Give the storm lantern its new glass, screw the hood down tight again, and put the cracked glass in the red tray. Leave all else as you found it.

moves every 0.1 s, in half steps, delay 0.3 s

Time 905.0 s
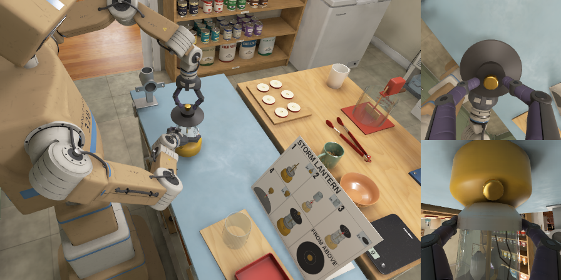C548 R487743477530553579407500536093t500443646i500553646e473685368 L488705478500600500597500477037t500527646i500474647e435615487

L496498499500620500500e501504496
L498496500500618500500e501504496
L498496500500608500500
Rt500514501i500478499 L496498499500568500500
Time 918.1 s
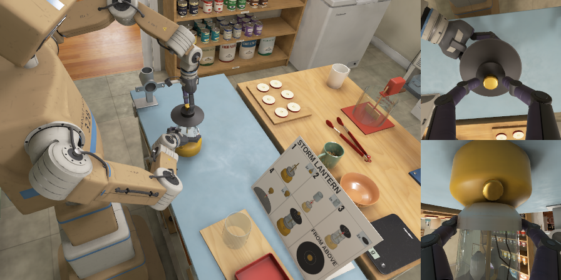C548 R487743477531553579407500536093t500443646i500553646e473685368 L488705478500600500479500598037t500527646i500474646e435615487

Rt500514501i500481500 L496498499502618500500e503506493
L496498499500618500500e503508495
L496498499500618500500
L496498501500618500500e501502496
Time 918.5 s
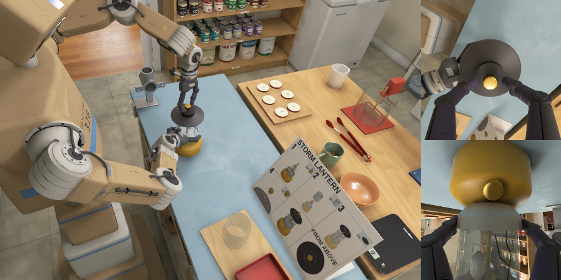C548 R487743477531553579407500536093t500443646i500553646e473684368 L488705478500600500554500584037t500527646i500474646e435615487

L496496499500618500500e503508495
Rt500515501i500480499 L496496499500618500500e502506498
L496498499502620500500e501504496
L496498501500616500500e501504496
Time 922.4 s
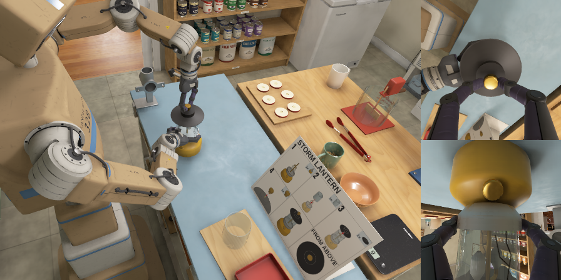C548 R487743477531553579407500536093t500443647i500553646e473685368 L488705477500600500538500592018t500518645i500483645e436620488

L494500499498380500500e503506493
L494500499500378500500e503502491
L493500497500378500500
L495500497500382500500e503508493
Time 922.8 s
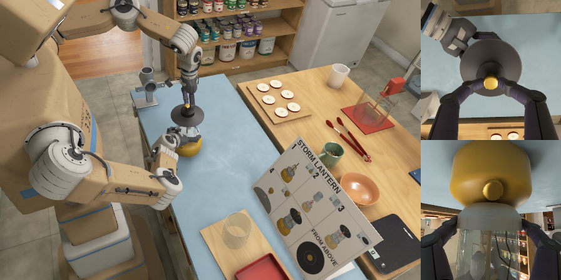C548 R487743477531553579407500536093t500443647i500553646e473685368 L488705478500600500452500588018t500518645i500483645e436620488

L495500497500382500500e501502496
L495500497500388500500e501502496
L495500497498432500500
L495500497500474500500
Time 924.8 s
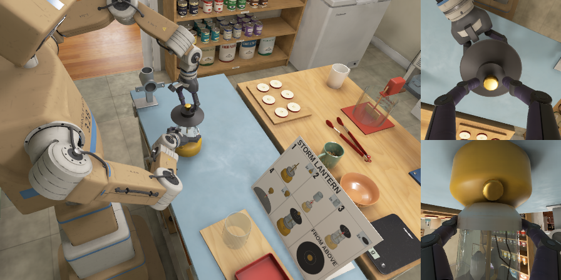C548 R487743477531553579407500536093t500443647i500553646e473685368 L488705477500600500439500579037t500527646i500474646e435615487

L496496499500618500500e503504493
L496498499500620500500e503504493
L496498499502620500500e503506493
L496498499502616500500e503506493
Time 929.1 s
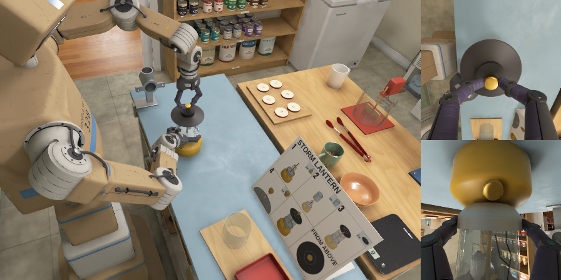C548 R487743477531553579407500536093t500443647i500553646e473684368 L488705477500600500581500559018t500518644i500483645e436620488

L494498501500380500500e501500496
L494496499500380500500e501502496
L496498499500380500500e501504496
Rt500513501i500481500 L494498499500382500500e501504496
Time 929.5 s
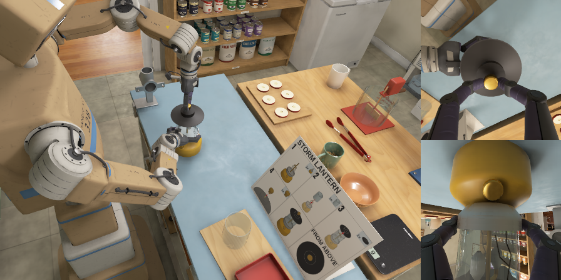C548 R487743477531553579407500536093t500443647i500553646e473685368 L488705477500600500506500600018t500518644i500483645e436620488

L494496499500380500500e501504496
L494498499500380500500e501502496
L494498499500380500500e501502496
L496496499500390500500
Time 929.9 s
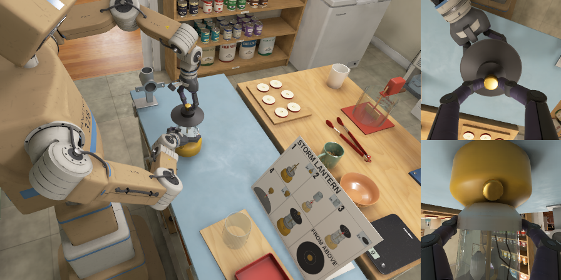C548 R487743477531553579407500536093t500443647i500553646e473685368 L488705478500600500433500574018t500518644i500483645e436620488

L496492499500430500500
L496488499500476498500e500494498
L496490499e498490500
L494494499500500500500
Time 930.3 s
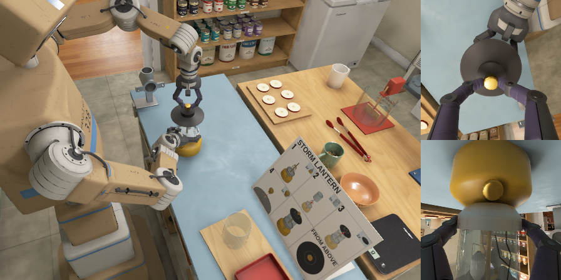C548 R487743477531553579407500536093t500443647i500553646e473685368 L488704478500600500401500485018t500518644i500484645e436620488

hold
L496496499
hold
hold
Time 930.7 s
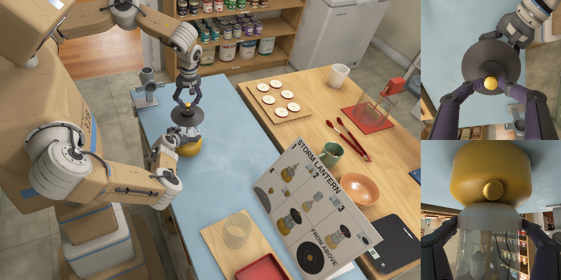C548 R487743477531553579407500536093t500443647i500553646e473685368 L488703478500600500403500474018t500518644i500484645e436619488

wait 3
Rt500507500i500490500 L492480501500504500500
Rt500499500i500500501 L488464504500512500500e492472503
Rt500498500i500502500 L474468516500538500500e483462523
Rt500496500i500504500 L460482531500564500500e475464544
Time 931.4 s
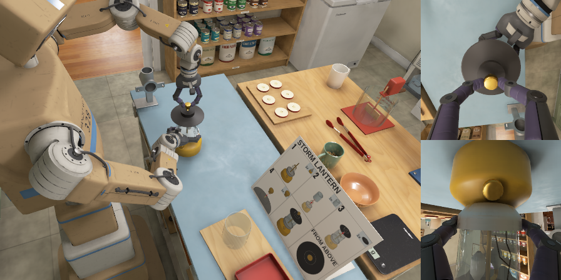C548 R487743477531553579407500536093t500443647i500553646e473685368 L488703478500600500403500474018t500518644i500484645e436619488

Rt500491500i500511500 L452492542500584500500e470474555
Rt500493500 L445494549500598502500e465476558
Rt500497500i500507500 L443498549500602502500e463474550
R497494496 L445502549500602502500e462474544
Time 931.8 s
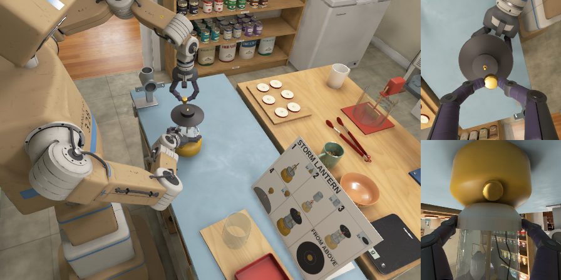C548 R487743476530553579407500536098t500440646i500555646e473685368 L484698481501600500400501502017t500518644i500484645e432611494

R493484481t500502500 L445512547500602502500e465492548
R486474464i500499500 L445526547500602502500e468516554
R480468452 L453554538500588502500e479542550
R479462445 L462582530500570500500e492566542
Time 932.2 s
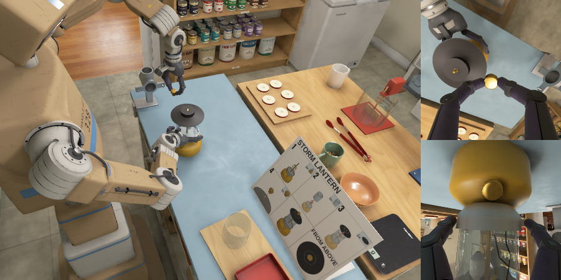C548 R487743477530553579407500536114t500434646i500565646e473684368 L472698492501600500428500570017t500518644i500484645e423605507

R479460443 L480598517500540500500e506578525
R477460441 L493606505500516500500
R477460441 L498606498
R477460441 L497606496
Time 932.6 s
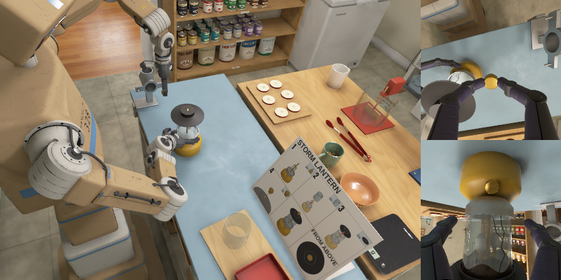C548 R483736467531553579407500536112t500435646i500564646e478684358 L462710501500600500486500599017t500518644i500484645e417612518

R477460443 L499606496e514588486
R477462445e512486458 L499602496
R478466449e508486462 L497586496
R481472458 L500566498
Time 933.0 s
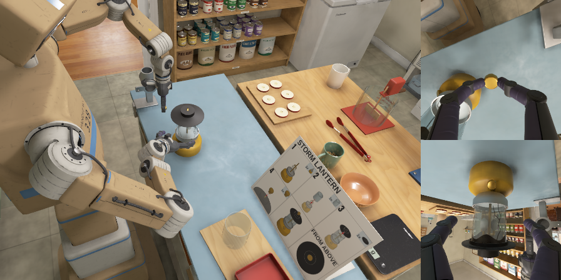C548 R479728455531553579407500536112t500435646i500564646e482682346 L461734502499600499493501600017t500518644i500484645e421630518

R488484476 L500544498502500498500e502548486
L500528498e498538490
L500522500
L498520498
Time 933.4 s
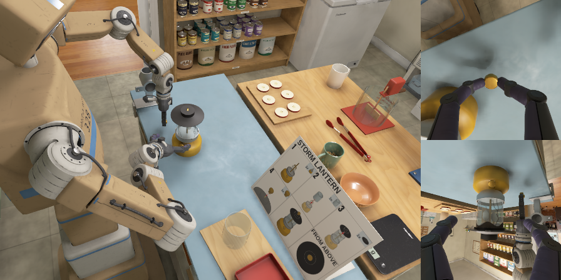C548 R475721444530553579407500536112t500435646i500564646e483680337 L461753502499600499493501600017t500518644i500484645e423645514

R498498498 L498512498
hold
L498502498
hold
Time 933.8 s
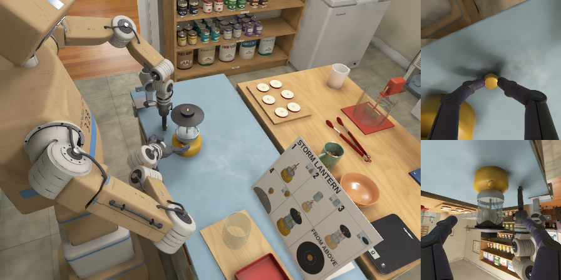C548 R474720443530553579407500536112t500435646i500564646e483680336 L461760502500600500493500600017t500518644i500484645e423651513

R500496498497498496500 Lt500479491i500532484
R509490491488486476500 L498502498500498500500t500493498i500512496
R520486483478472453500 L498502498500496500500t500501500i500499500
R525482478475466445500 L498502498500496500500t500503500i500497500
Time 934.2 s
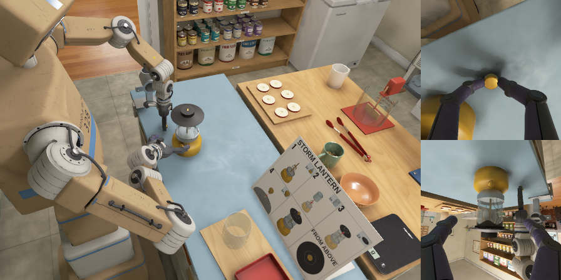C548 R474720443530553579407500536112t500435646i500564646e483679336 L461760502500600500493500600017t500518644i500484645e423651513

R528480475473464444500 L498500498t500504500i500495500
R528482475471464444500 L498482498t500519501i500481501
R528482475471466446500e529446493 L498460498t500526501i500474501
R528480473471464444500 L498436498t500519501i500479501
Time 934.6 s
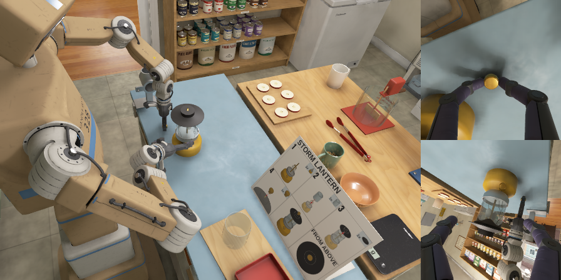C548 R479718440533554577407531518112t500435646i500564646e487674335 L461760502500600500491500600022t500520644i500482645e423652513

R527482476469464446500 L496418499t500508500i500489500
R528482475469462446500 L496398499i500497500
R528482475469462446500 L496386501
R528482473468464448500 L498382500e490422514
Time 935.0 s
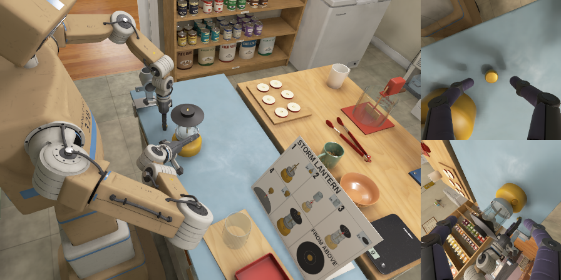C548 R486714435535556575428567483112t500435646i500564646e493663332 L462753502500600500491500600066t500543646i500460646e422647516

R528482473468464450500 L498384498e491422506
R530480475468462448500 L498382498e488424502
R528482475468460450500 L501384494
R530482475466460451500 L517394479e509432470
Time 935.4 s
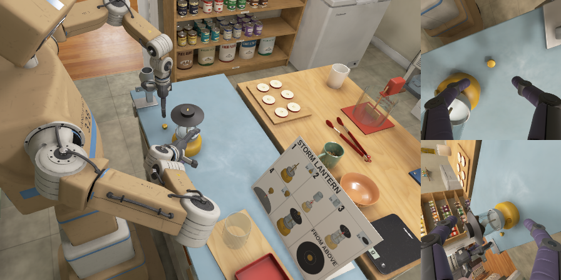C548 R493711429538558572469581451112t500435646i500564646e496652329 L461730502501600500491500600069t500543646i500457646e419631521

R528482475466460451500 L536412460e530436445
R530482475466462453500 L556448443
R532480473466460451500e498456490 L570476430
R530480475466460453500 L574496428
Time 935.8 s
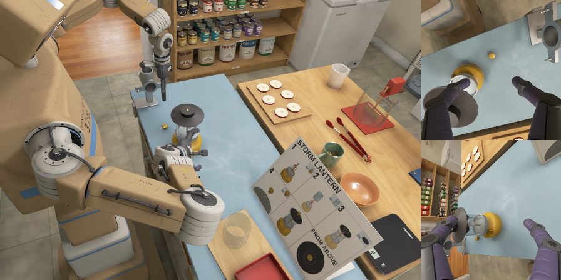C548 R500707424540561569518569429112t500435646i500564646e498642326 L463705500501600500491500600069t500543646i500457646e417615520

R528480475464458453500 L572502428
R527482478464458453500 L556504443
R524482482467460457500 L538502460
R513488490480474473500 L517500481
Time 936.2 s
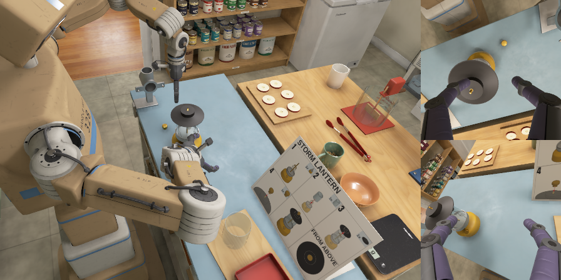C548 R507703418542562566559536428112t500435646i500564646e497634323 L478699487499600500491500600069t500543646i500457646e428612502

R500494498493492491500 L501498496
hold
hold
hold
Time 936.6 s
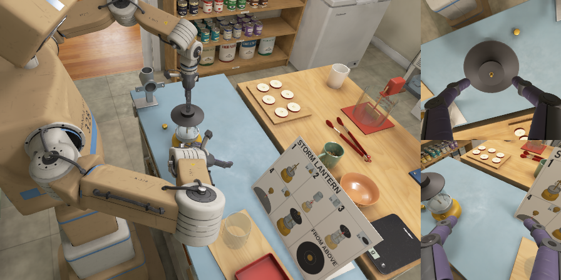C548 R513701414543564564582501443112t500435646i500564646e496629320 L488700477499600500491500600069t500543646i500457646e435615488

R498498500
L494506501
L494522503
L494532503
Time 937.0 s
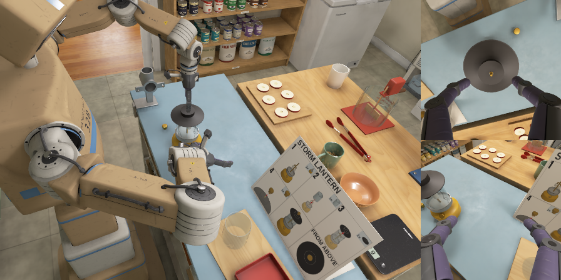C548 R512700414543564563583500444112t500435646i500564646e496628320 L488700477500600500491500600069t500543646i500457646e435615488

L496534503
L496532503
L494530501
L494520501
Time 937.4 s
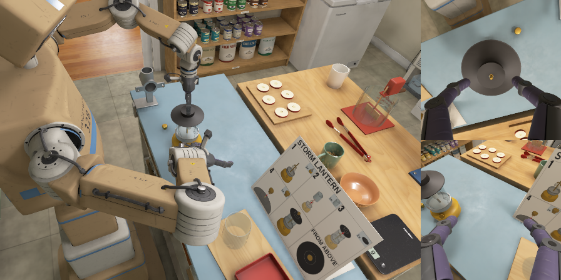C548 R513701414543564563583500444112t500435646i500564646e496628320 L488704477500600500491500600069t500543646i500457646e436618488

L496508501
hold
hold
hold
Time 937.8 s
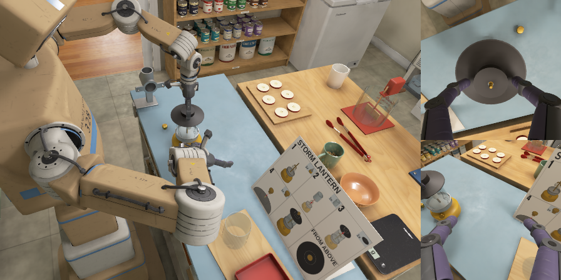C548 R513701414543564563583500444112t500435646i500564646e496629320 L488711478500600500491500600069t500543646i500457646e436622488

hold
hold
L492498503
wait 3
Lt500488500i500512500
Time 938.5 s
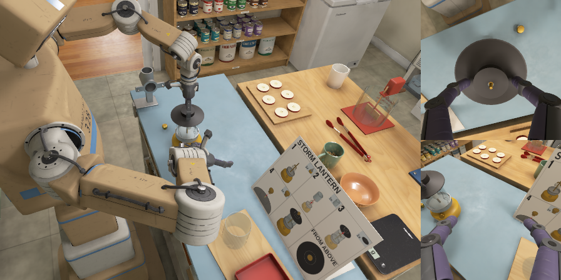C548 R513701414543564563583500444112t500435646i500564646e496629320 L488711478500600500491500600069t500543646i500457646e436623489

hold
Lt500488500i500512500
Lt500495499i500508499
Lt500487497i500521495
Lt500479494i500533489
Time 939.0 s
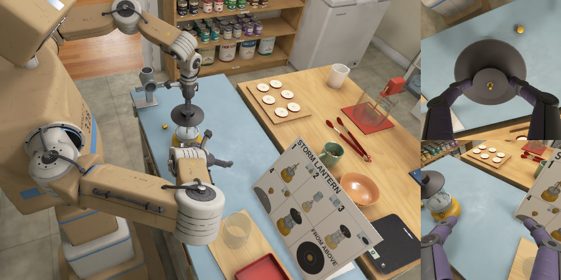C548 R513701414543564563583500444112t500435646i500564646e496629320 L488711478500600500491500600060t500538646i500462646e436623489

Lt500477493i500535488
Lt500474492i500536487
L494490501
L494480501
L496466501t500475492
L496452501
R489498510500498500500 L492440503
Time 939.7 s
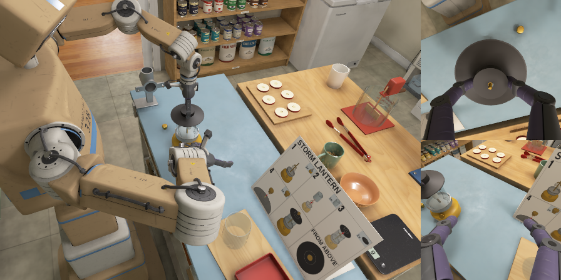C548 R513701414543564563583500444112t500435646i500564646e496629320 L488711478500600500491500600048t500532646i500468646e436622489

R480504529500494500500 L489436510
R469508549500492500500 L481444531
R461510563500490500500e517506568 L468470564
R458512569500488500500e513506573 L457490586
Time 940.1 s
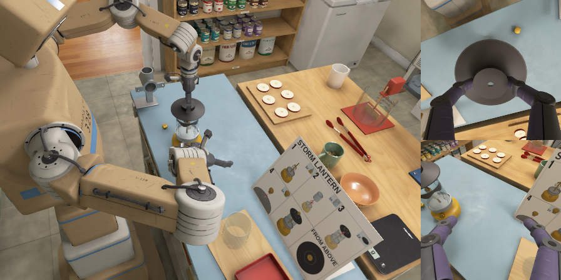C548 R512701415543564563583500444112t500435646i500564646e497629321 L488702478500600500491500600048t500532646i500468646e435617489

R456514570500486500500 L452498595
R456514570500486500500 L450500597e460490565
R458512565500486500500 L452500593
R456512566502486500500 L452498593
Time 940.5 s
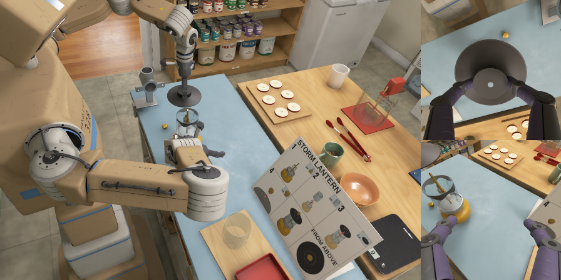C548 R505704427538565566587500450112t500435646i500564646e500630335 L483694490500600500491500600048t500532646i500468646e429611499

R456514568502486500500 L452498595
R460512565500488500500 L458500581
R458512565500486500500 L468500564
R461510559500488500500 L480498538
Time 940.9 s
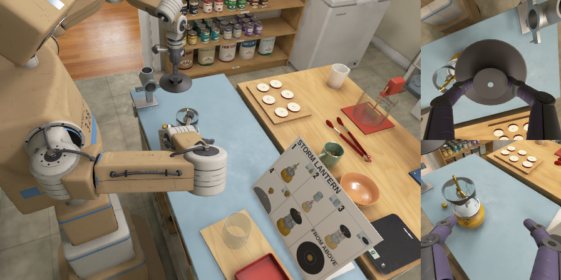C548 R496707443530564570592500460112t500435646i500564646e500634350 L473695511500600500491500600048t500532646i500468646e419609514

R467510550500490500500
R479506532502492500500
R490500512
hold
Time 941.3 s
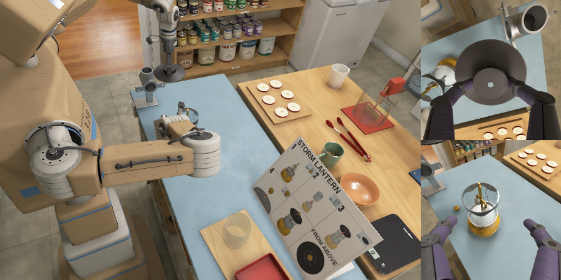C548 R487711458524565572595500469112t500435646i500564646e497637363 L466696526500600499491501600048t500532646i500468646e413609521

L497496496
hold
hold
hold
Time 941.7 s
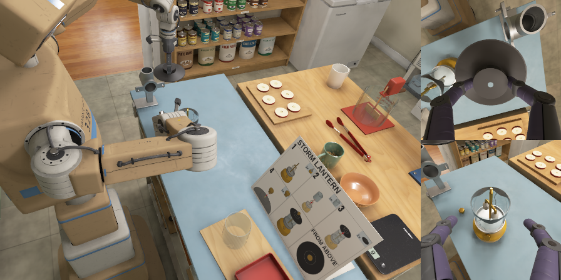C548 R484712462521564574596500472112t500435646i500564646e496639367 L466695526500600500491500600048t500532646i500468646e413609521

R499498494 L499496494
L501496492
hold
hold
hold
